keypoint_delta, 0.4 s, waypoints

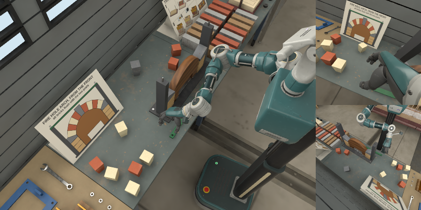R 60 1181 579, -20 93 -30, -83 0 55, 69, tips 15 4 125, 24 89 126, 6 89 125, -10 40 66, -21 39 60. Base. Camera 1369, 0 86 51, 100 -1 0

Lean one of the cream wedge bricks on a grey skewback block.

R415603438477457438462456430t500500500i500500500m500500500r500500499l500500500
